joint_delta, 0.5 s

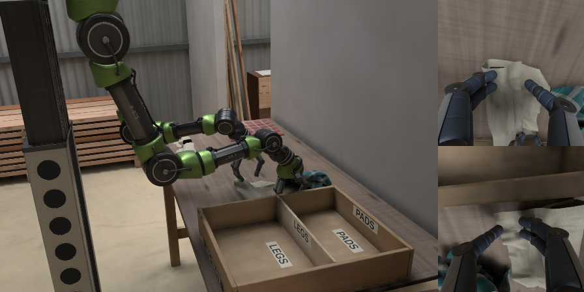R joints -7 12 87 -6 -54 -172, 622 -168 33, 8 0 -100, -100 0 -8, 26, tips 0 -22 145, 12 21 147, -12 21 147. L joints -28 7 96 -22 -66 -147, 537 29 51, 4 1 -100, 100 5 4, 46, tips 0 32 146, 12 -31 147, -12 -31 147. Torso joints 707. Base. Camera 96 -1283 685, 23 91 -35, 96 -26 -4

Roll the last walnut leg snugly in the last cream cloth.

R501500524496510499501t500500500i500500500m500500500 L500498497497507503501t500500500i500499500m500500500 B500500500
